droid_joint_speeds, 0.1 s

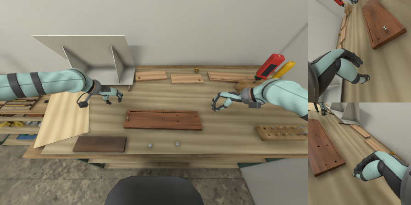R joints 28 86 -22 115 116 -57 25, 450 -284 74, -19 32 -93, 90 44 -3, 0, tips 13 33 104, 17 44 105, 3 45 105. L joints 87 78 -88 111 109 -40 -11, 506 201 55, 10 7 -99, -40 92 2, 34, tips 13 -16 105, 18 -62 105, 4 -63 105. Torso joints 207. Base. Head 0 42. Camera 164 -1 481, 62 0 -79, 0 -100 0

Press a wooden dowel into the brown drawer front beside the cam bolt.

[0.78, -0.57, -0.53, 0.02, -0.43, -0.35, 0.68, 1.00, 0.000, 0.000, 0.000, 0.000, 0.000, 0.000, 0.000, 0.000, 0.000, 0.00, 0.00, 0.00, 0.01, -0.01, 0.00, 0.01, 0.58, 0.000, 0.000, 0.000, 0.000, 0.000, 0.000, 0.000, 0.000, 0.000, 0.000, 0.000, 0.000, 0.00, 0.00, 0.00]
